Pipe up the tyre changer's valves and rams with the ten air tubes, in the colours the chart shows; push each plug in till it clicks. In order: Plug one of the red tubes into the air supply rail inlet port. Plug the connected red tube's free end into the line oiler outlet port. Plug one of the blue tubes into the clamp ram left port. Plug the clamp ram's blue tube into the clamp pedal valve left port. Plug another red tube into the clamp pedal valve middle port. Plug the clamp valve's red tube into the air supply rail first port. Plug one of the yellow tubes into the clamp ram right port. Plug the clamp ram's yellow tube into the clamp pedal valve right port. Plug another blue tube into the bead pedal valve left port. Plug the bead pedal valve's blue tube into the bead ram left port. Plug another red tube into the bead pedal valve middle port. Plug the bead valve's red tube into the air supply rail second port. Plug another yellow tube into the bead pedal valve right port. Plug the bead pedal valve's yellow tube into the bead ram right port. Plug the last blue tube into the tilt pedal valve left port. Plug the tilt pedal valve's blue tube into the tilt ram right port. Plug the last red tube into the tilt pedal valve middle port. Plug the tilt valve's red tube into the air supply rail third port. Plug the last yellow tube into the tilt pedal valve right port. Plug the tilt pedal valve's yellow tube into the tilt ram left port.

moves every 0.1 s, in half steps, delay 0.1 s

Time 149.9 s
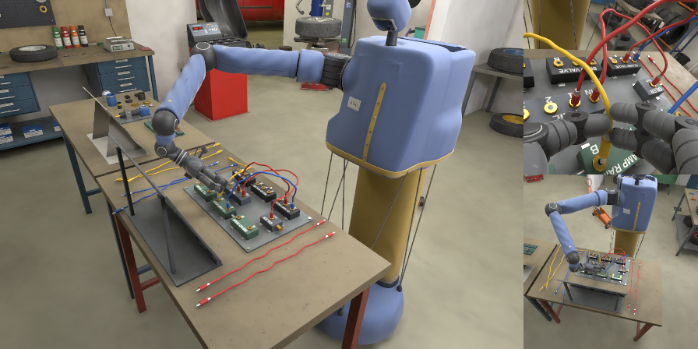C531 R468688538583554488507469405000t500489660i515508661m485510661e442589643

Ri500495497m500497498
Rm500496498
Rm500497498
R504498499
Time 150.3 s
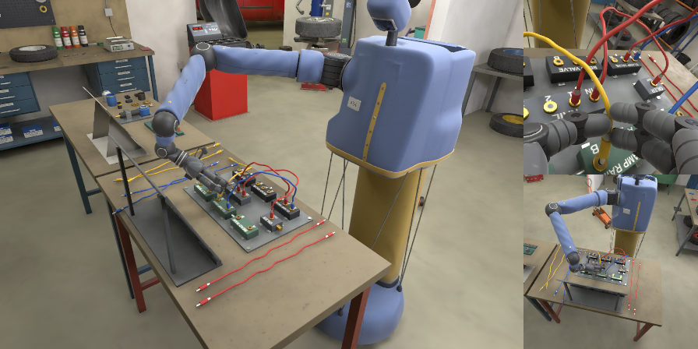C531 R468688537583554488507469405000t500489660i515508661m485510660e442590643

R504502499
R506504500
R506506500
R506506499
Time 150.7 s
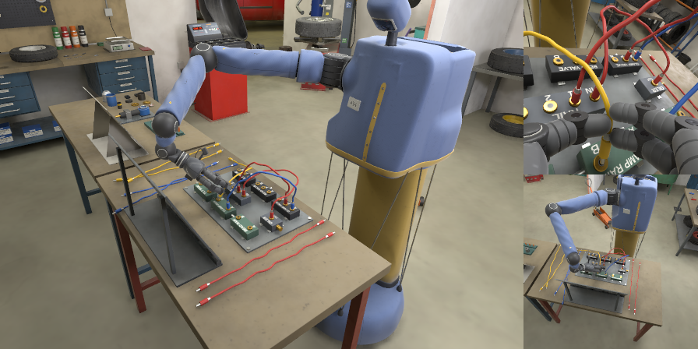C531 R468689537583554488507469405000t500489660i515508661m485510660e442590642

R505506497
R503508497
R498508499
R491504498
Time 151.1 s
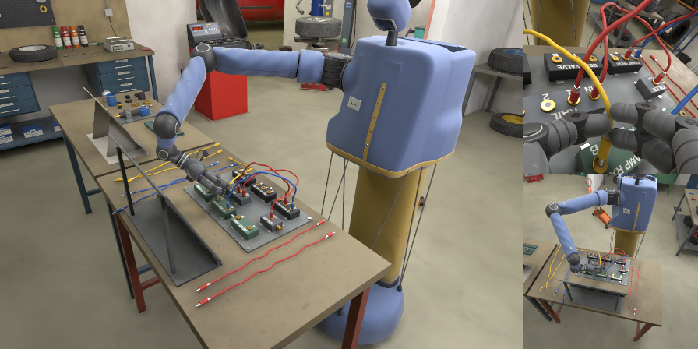C531 R469690537583554488507469405000t500489660i515508661m485510660e442591642

R484500494
R475498492t500505497
R473498490t500504497
R478500493
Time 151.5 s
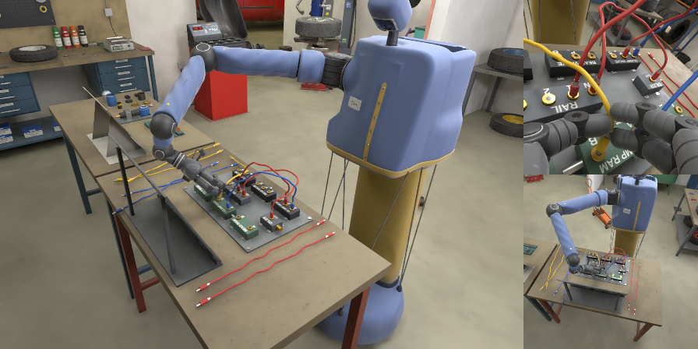C531 R465689536583555488507468405000t500490659i515508661m485510660e442590639

R487504497
R498506499i500495498
Rt500504498
hold
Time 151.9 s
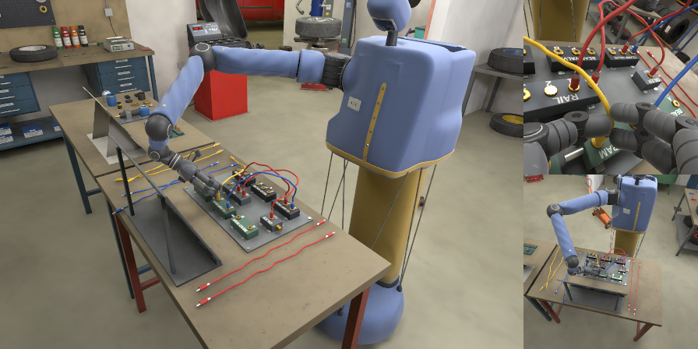C531 R462690535583554488507469405000t500490659i515508661m485510660e442589636

Rt500505497i500494497m500496498
hold
R504504499t500506497i500493497
R504510499m500495498
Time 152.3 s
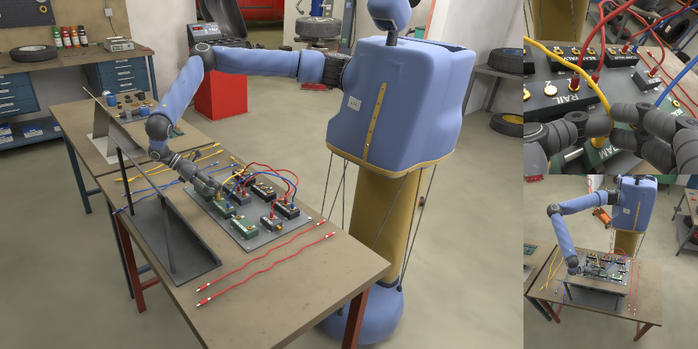C531 R462690535583555488507469405000t500490658i515508660m485509660e442589636

R504516499t500507497
R504520501t500507496i500492496m500495497
R504522501t500508496m500494497
R504522501i500491496
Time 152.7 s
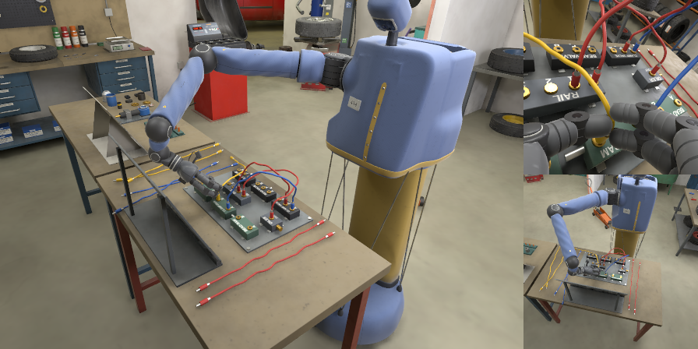C531 R462691535583555488507469405000t500490658i515508660m485510660e442590636

R504524501t500508496m500493497
R504524499
R504524499t500506497i500493497m500495498
Rt500503498i500495498m500497499
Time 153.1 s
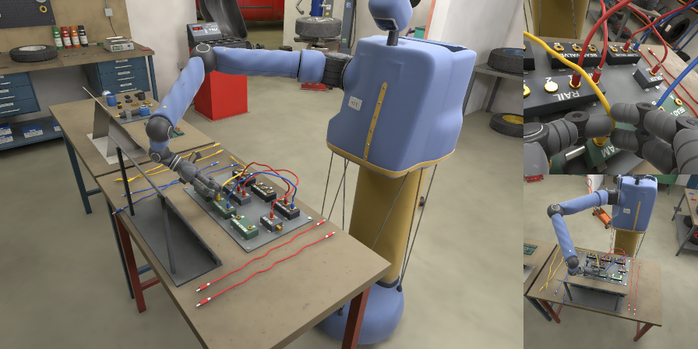C531 R462692535583555488507468405000t500490658i515508660m485510660e442590636

hold
hold
hold
Rt500505498i500494498m500494498
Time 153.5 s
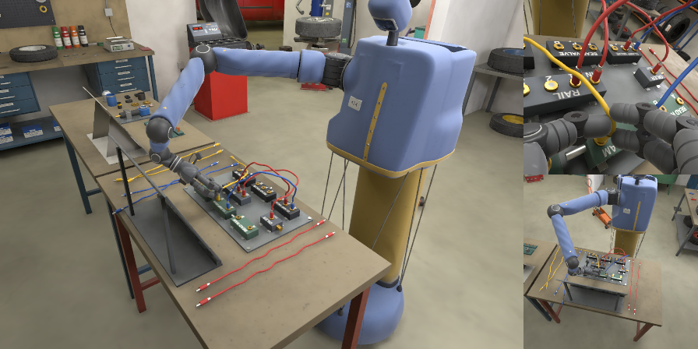C531 R463693535583555488507468405000t500489658i515508660m485512660e442591636

R504514499
R504508499t500502499i500498499m500497499
R504502499t500496500i500505500m500503500e498494492
R504500499t500492501i500510500m500506500
R502496500t500491502i500511501m500507501
R496490501t500493501i500510502m500506501
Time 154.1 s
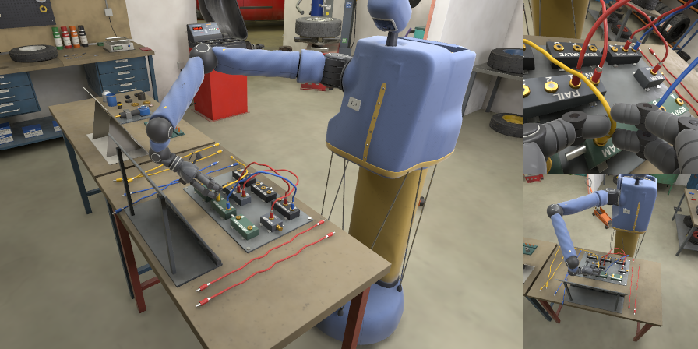C531 R463692535583555488507469405003t500486658i515510659m485513659e442590636

R490480502t500497500m500503500
R488474503i500501500m500501500
R486470503
R487460507
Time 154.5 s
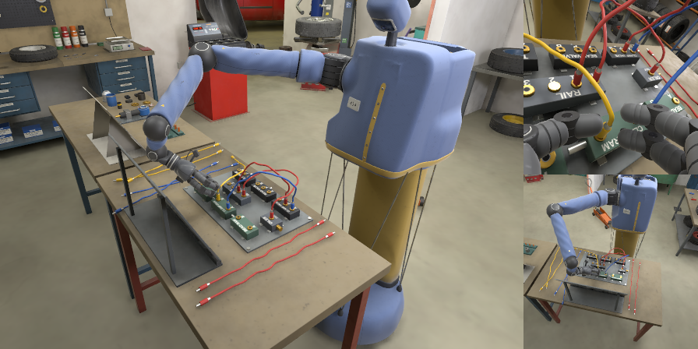C531 R460690536583555488507469405016t500480658i515520660m485519660e442587635

R490454511i500499500
R496468509
hold
hold
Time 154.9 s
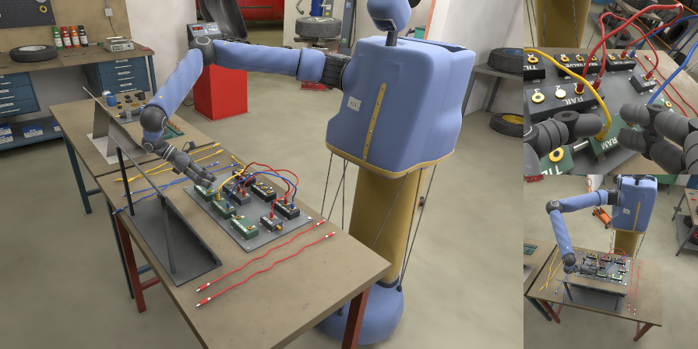C531 R457682537583555488507469405016t500480658i515519660m485519660e443582636

hold
hold
R488456503502502510500
R475412506507502519500
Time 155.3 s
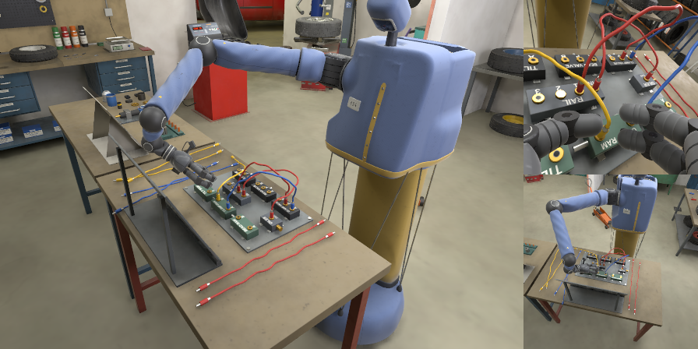C531 R457682537583555488507469405016t500480658i515518660m485519660e443582636

R473380507511504526500e519404510
R483370504514508530500e526394512
R489362505518512533500
R497364511523518533500
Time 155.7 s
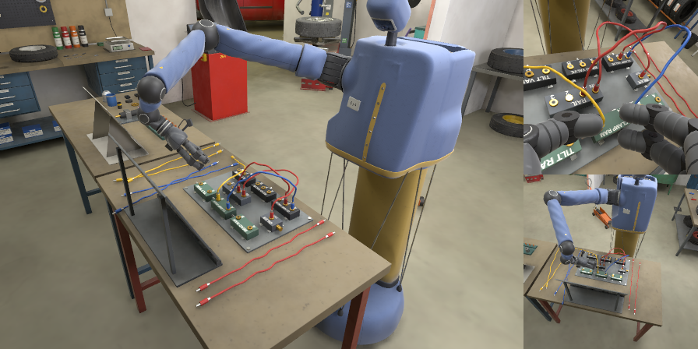C531 R451660538572569489508477403016t500480658i515518660m485519660e447564641

R498386532531532542500
R497414552537546550500e535430565
R497446561533552549500e531450566
R496470557528550545500e526464555
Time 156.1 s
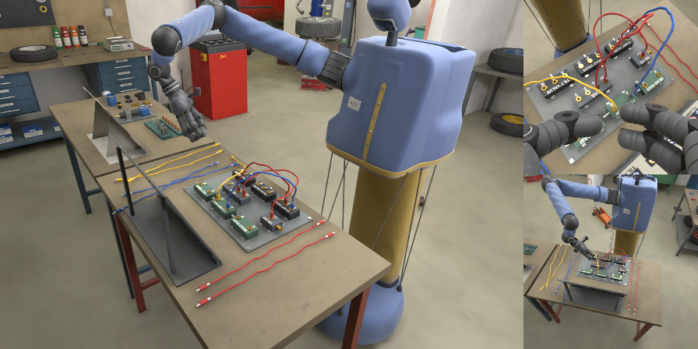C531 R448637545545589493488498401016t500480658i515518660m485519660e454546653

R495488547519542536500e528458538
R498494532513532528500e531448525
R502496518508518515500e521466511
Re507490502
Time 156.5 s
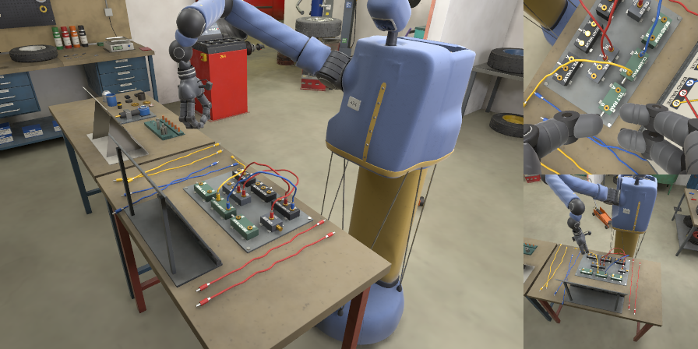C531 R446633555519598497459505409016t500480658i515518660m485519660e460536663

hold
hold
B497499500
B489497500
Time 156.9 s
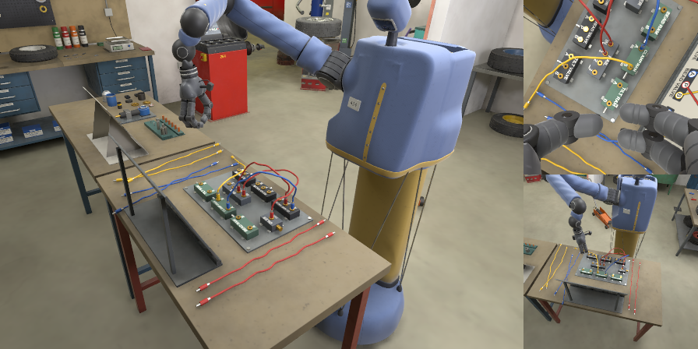C531 R445633556515599498455505411016t500480658i515518660m485519660e462534664

R507496502 B476493500
B464490500
B454487500
B446485500
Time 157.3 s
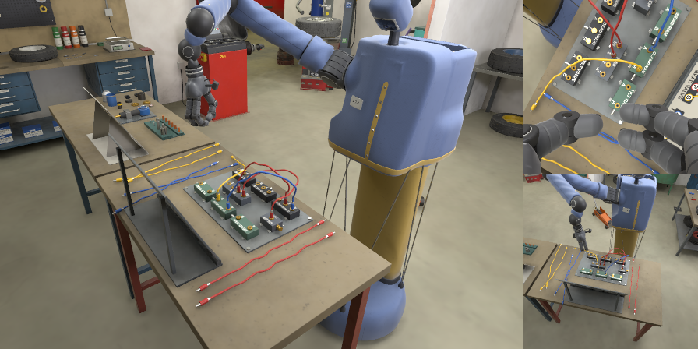C531 R451633564515599498455505411016t500480658i515518660m485519660e468534672

B441483500
B439483499
B440483499
B444485499
